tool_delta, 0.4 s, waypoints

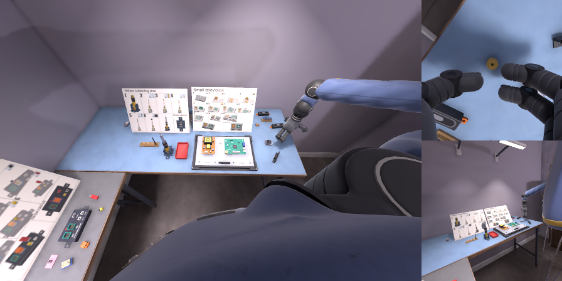R 478 751 561, 0 100 -1, -79 -1 -61, 19, tips 0 -22 158, 15 20 160, -15 20 160. Base. Head -22 54. Camera 1577, 0 81 58, 100 1 0

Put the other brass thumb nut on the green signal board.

R500500503500500500501i500500500m500500500 B500500500
